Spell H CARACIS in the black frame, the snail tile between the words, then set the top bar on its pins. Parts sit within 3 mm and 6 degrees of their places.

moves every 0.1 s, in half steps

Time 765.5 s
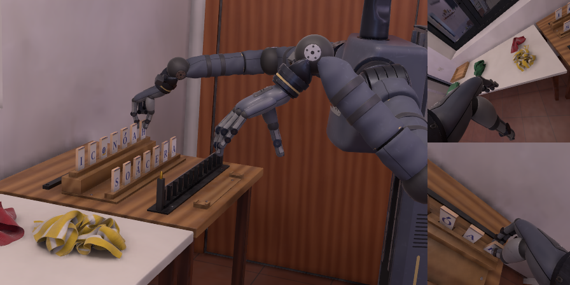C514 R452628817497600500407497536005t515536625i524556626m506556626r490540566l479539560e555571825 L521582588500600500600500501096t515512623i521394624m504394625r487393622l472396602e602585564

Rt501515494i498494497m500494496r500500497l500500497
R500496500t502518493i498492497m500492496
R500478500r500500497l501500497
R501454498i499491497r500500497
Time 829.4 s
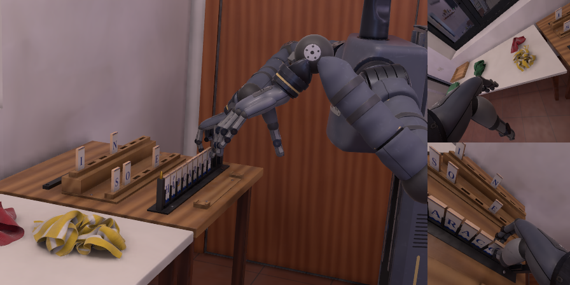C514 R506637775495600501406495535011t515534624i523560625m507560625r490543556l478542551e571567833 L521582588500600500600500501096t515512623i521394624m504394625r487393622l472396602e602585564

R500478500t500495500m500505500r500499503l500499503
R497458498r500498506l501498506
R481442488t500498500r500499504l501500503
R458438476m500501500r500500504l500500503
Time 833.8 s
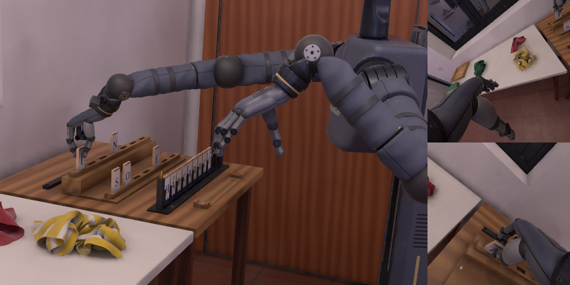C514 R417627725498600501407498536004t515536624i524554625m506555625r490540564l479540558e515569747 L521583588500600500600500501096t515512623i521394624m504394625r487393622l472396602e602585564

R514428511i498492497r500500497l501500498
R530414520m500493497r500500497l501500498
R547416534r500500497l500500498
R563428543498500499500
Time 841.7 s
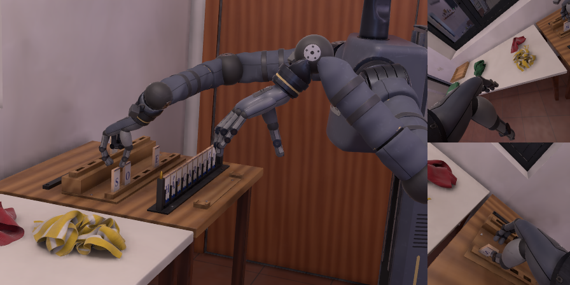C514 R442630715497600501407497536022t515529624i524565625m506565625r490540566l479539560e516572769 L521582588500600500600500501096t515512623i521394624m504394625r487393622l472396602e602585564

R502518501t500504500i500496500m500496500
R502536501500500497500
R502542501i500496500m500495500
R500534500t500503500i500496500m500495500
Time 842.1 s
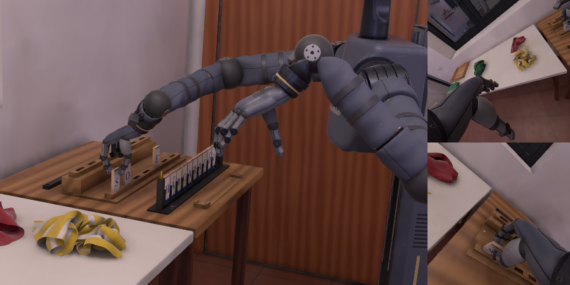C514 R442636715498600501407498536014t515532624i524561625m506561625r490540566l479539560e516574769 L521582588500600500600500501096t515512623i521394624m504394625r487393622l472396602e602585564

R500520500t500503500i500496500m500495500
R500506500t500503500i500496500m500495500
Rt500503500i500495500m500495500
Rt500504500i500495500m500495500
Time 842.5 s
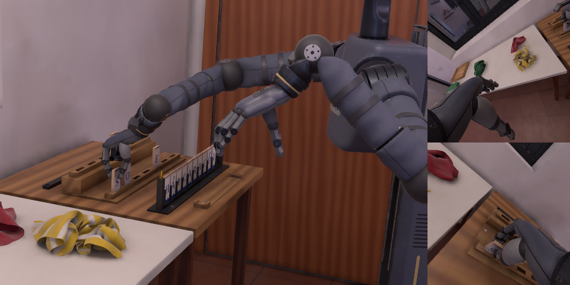C514 R442638715498600501407498536006t515535624i524556626m507555626r490540566l479539560e516576768 L521582588500600500600500501096t515512623i521394624m504394625r487393622l472396602e602585564

Rt500499500i500495500m500501500
R502498501t501506498i499498499m500498498l500500499
R502480501t501513496i498496498m499495497r500500497l500500498
R500456503t502519493i498494497m499492496l501500497
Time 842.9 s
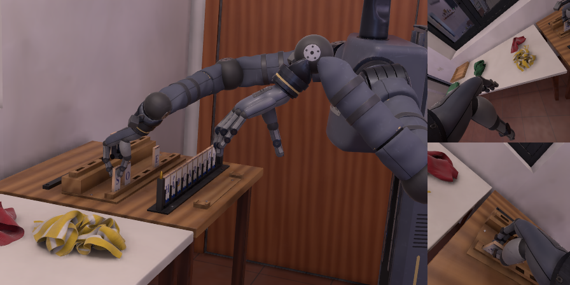C514 R442636715498600501407498536004t515536624i524555625m506555625r490540564l479539558e516575769 L521583588500600500600500501096t515512623i521394624m504394625r487393622l472396602e602585564

R506426509t502517494r500500497
R515408517i498492496m499491496r500500497l501501497
R529404532r500500497
R539412545i498492497r500500497l500500498
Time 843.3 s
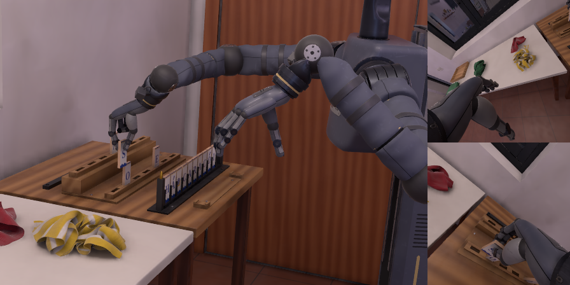C514 R447617720498600501407498536003t515537624i523555625m505554625r490540561l479540555e517566776 L521583588500600500600500501096t515512623i521394624m504394625r487393622l472396602e602585564

R548422556r500500497l500500498
R556434562
R561444569t501516495i499491497r500501497l500501498
R565452573
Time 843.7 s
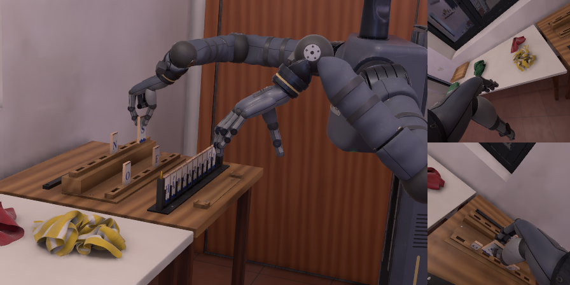C514 R459603733497600501407497536003t515536624i524555625m505554625r491541558l479540552e523559793 L521583588500600500600500501096t515512623i521394624m504394625r487393622l472396602e602585564

R567460577
R569466578t501516494r499501499l500501499
R568472579
R569480581
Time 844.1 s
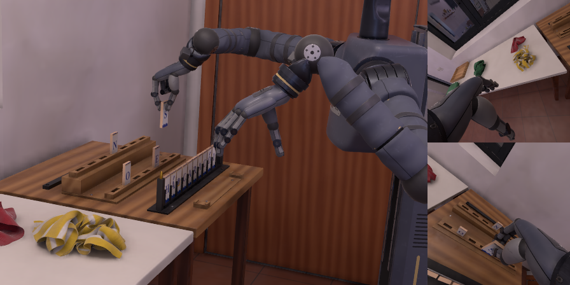C514 R473596750498600501407497536003t515536624i524555625m505554625r490542556l478541551e535555810 L521582588500600500600500501096t515512623i521394624m504394625r487393622l472396602e602585564

R571486582m500492496r500502499
R572490580
R571498579
R569504581
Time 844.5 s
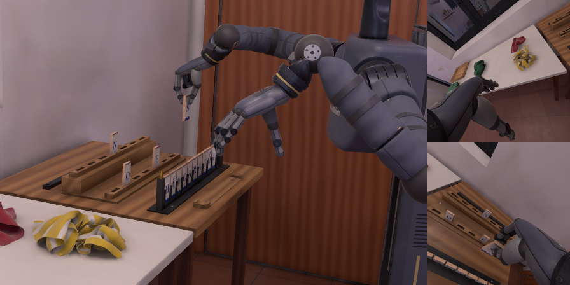C514 R489595767498600501407498536003t515536624i524555625m506554625r490543556l478541551e553556825 L521582588500600500600500501096t515512623i521394624m504394625r487393622l472396602e602585564

R569512581500500500500
R571520579
R567532577
R564544571
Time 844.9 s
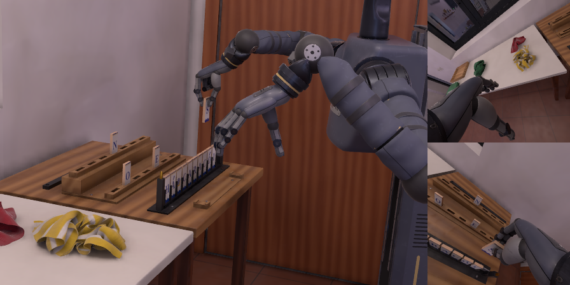C514 R503601784497600501407497536003t515536624i524555625m506554625r490543556l478541551e578558836 L521582588500600500600500501096t515512623i521394624m504394625r487393622l472396602e602585564

R557560564
R547574554
R532584537
R519582522
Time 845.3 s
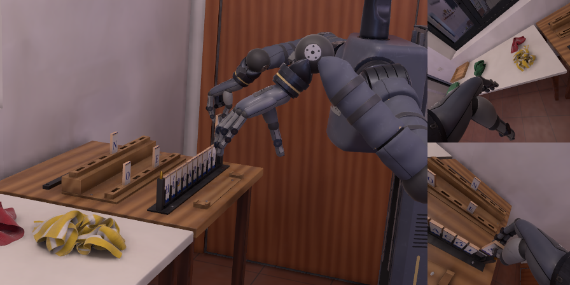C514 R513617794498600500407498536003t515536624i524555625m506554625r490543556l478541551e597558838 L521582588500600500600500501096t515512623i521394624m504394625r487393622l472396602e602585564

R508562509
R502538501
R500518500
R500508500
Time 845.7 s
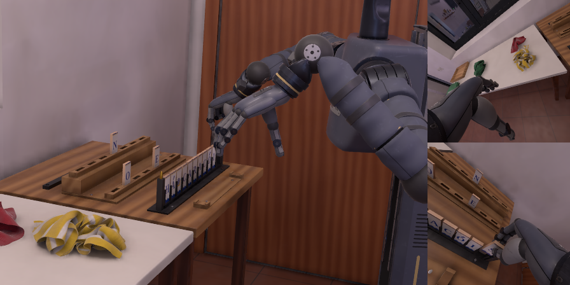C514 R513624795498600501407498536003t515536624i524555625m506554625r490543556l478541551e597558838 L521582588500600500600500501096t515512623i521394624m504394625r487393622l472396602e602585564

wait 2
R500500500
hold
R500500500500498500500
R497502498500494500500
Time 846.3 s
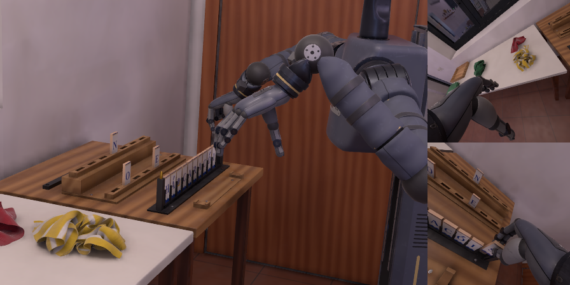C514 R513625795498600501406498535003t515536624i524555625m506554625r490543556l478541551e597558838 L521582588500600500600500501096t515512623i521394624m504394625r487393622l472396602e602585564

R494504498500492500500
R497508498500494500500
R500510500
R500512500
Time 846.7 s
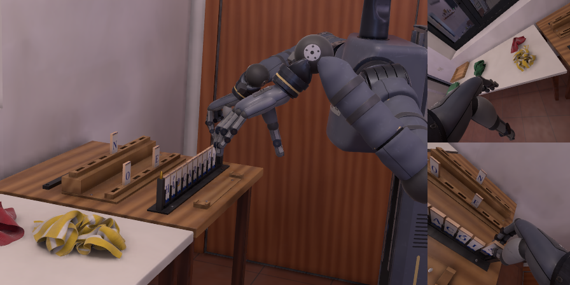C514 R512627794498600501405498532003t515536624i524555625m506554625r490543556l478541551e597558838 L521582588500600500600500501096t515512623i521394624m504394625r487393622l472396602e602585564

R500514500
R500510500
R500504500t500516494i498491496m500493497
hold
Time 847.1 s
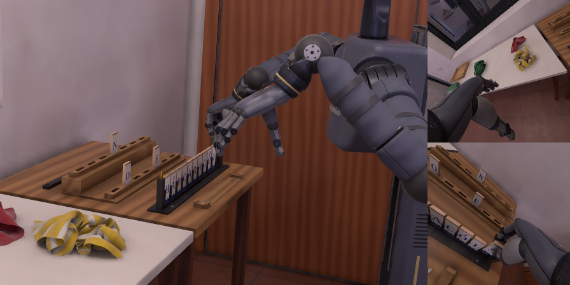C514 R512628794498600500405498532003t515536624i524554625m506554625r490543556l478541551e596559838 L521582588500600500600500501096t515512623i521394624m504394625r487393622l472396602e602585564

hold
R500516500
R500534500t500512496i498494498m500494498
R500540500t500504499i499498499m500498499
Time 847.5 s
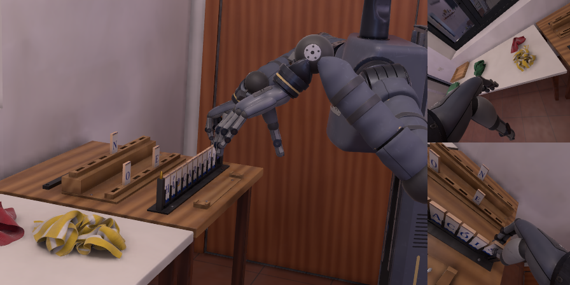C514 R512633794498600501405498532004t515536624i524555625m507555626r490543556l478541551e595559838 L521582588500600500600500501096t515512623i521394624m504394625r487393622l472396602e602585564

R500534500t500499500i500501500m500501500
R502522501t500498500i501502500m500502500
R501510498t500497500i500503500m500503500
Rt500496500i500504500m500504500
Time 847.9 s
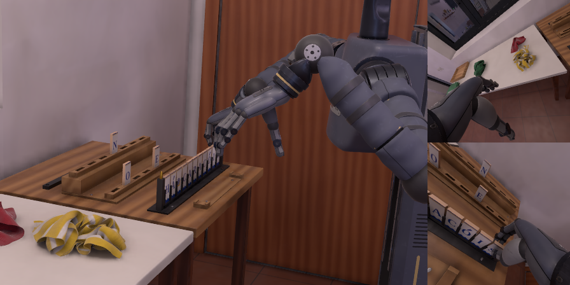C514 R512637794498600501405498532010t514533624i524557625m507557626r490543556l478541551e593560838 L521582588500600500600500501096t515512623i521394624m504394625r487393622l472396602e602585564

R500496500t500494500i500508500m500509500r500498504l500500503
R500480500t500496500r500499503l500499503
R497460500r500498506l501498506
R481438498r500499504
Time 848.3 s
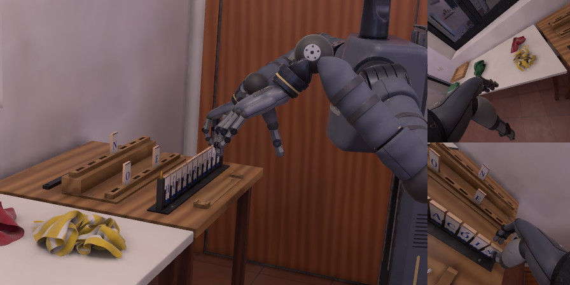C514 R512631794498600501405498532022t514529624i524565625m507565626r490541561l479540556e594559838 L521582588500600500600500501096t515512623i521394624m504394625r487393622l472396602e602585564

R460426497t501497500i500504500m500503500r500500504l500500503
R434432495t501493500i500508500m500507500r500500502l500500502
R416446494r500500502
R408460492e419504491
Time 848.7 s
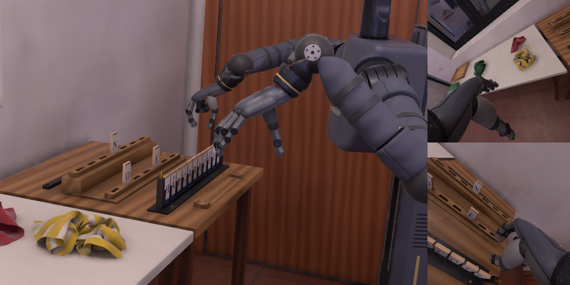C514 R497618793498600500405498532035t515522624i524572625m507572626r490541564l478539559e586560837 L521582588500600500600500501096t515512623i521394624m504394625r487393622l472396602e602585564

R403468492t500498500r500500502l500500501e415500486
R400474492r500499501e413498479
R400480492r500499501
R400486492
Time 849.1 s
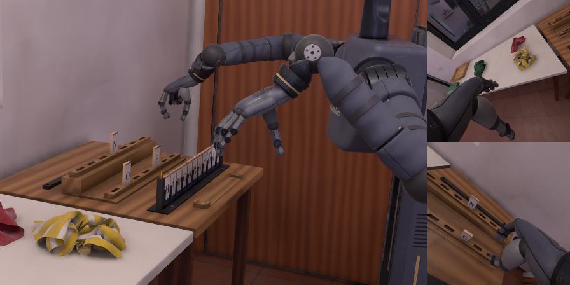C514 R476613791498600500405498532036t515521624i524573625m507573626r490540566l478539560e568560832 L521582588500600500600500501096t515512623i521394624m504394625r487393622l472396602e602585564

R405490493
R424494495
R446496494
R474498498
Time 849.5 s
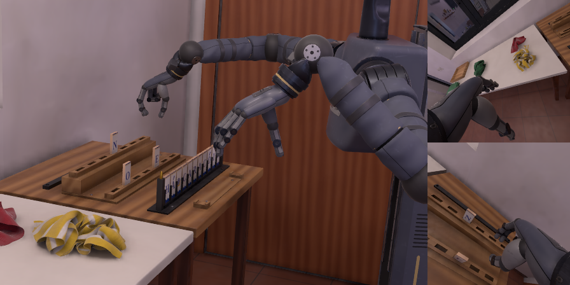C514 R461611790498600501405498532037t515521624i524573625m507573626r490540566l478539560e554561826 L521582588500600500600500501096t515512623i521394624m504394625r487393622l472396602e602585564

R493500500
hold
hold
B501500501
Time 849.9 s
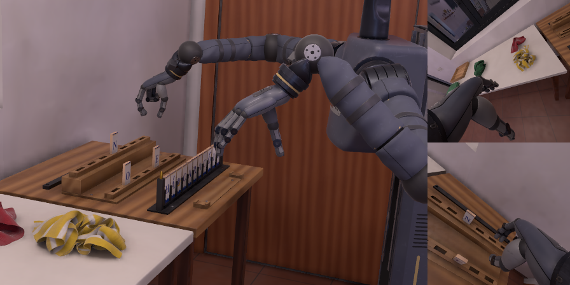C514 R460612790498600501405498532037t515521624i524573625m507573626r490540566l478539560e554561826 L521582588500600500600500501096t515512623i521394624m504394625r487393622l472396602e602585564

B506500510
B514500523
R495502496 B518501530
R494504495501498498500 L495504496 B514500523
